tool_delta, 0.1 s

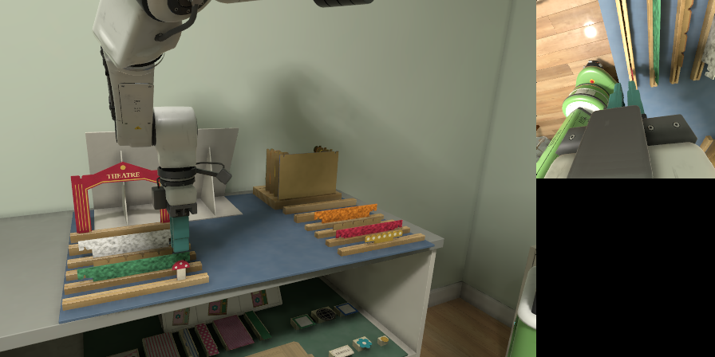R -162 319 681, 0 100 0, -41 0 91, 12. Base. Camera 427, 1 26 97, 100 -3 0

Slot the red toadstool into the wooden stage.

R500512526500500500500 B500500500
